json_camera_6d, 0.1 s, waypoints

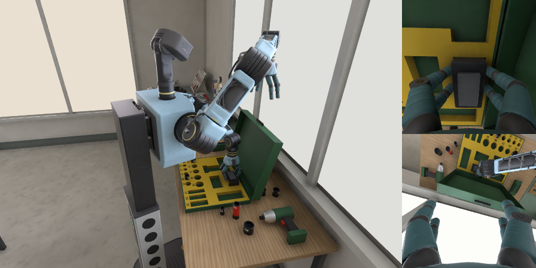R 286 -189 989, 1 89 45, -48 -39 79, 112, tips 19 -66 131, 19 66 131, -19 66 131, -19 -66 131. L 169 233 1239, 2 91 42, 98 -10 17, 51, tips 18 33 130, 19 -34 131, -19 -34 131, -19 33 131. Base. Camera 812, -1 -89 -45
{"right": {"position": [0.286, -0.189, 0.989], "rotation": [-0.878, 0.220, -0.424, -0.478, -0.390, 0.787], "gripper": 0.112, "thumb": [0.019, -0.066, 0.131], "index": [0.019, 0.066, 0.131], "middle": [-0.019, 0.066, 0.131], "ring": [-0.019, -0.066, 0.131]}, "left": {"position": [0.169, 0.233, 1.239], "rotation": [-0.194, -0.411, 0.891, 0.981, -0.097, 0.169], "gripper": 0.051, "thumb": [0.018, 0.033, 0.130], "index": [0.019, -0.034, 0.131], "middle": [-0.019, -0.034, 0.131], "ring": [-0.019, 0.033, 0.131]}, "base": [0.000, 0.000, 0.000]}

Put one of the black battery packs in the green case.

{"right": {"position": [0.286, -0.189, 0.989], "rotation": [-0.878, 0.221, -0.424, -0.478, -0.390, 0.787], "gripper": 0.112, "thumb": [0.019, -0.066, 0.131], "index": [0.019, 0.066, 0.131], "middle": [-0.019, 0.066, 0.131], "ring": [-0.019, -0.066, 0.131]}, "left": {"position": [0.169, 0.235, 1.239], "rotation": [-0.195, -0.401, 0.895, 0.980, -0.109, 0.165], "gripper": 0.036, "thumb": [0.018, 0.008, 0.124], "index": [0.019, 0.006, 0.116], "middle": [-0.019, 0.005, 0.117], "ring": [-0.019, -0.005, 0.117]}, "base": [0.001, 0.000, 0.000]}
